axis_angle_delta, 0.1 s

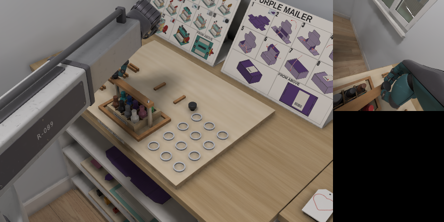R 483 527 148, 2 2 -100, -77 64 0, 20, tips 15 30 122, 23 65 123, 6 64 123, -8 28 68, -17 31 58. Base. Camera 232 -449 868, 30 68 -67, 91 -42 -3

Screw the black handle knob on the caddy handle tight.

position: 0.0 0.0 0.0; rotation: 0.01 0.02 -1.00 27.9; gripper: 0.4; thumb: 0.2 2.1 -0.8; index: -0.2 -1.1 -0.3; middle: -0.1 -1.3 -0.5; ring: 0.0 0.0 -0.3; little: 0.0 0.0 0.0
base: 0.0 0.0 0.0
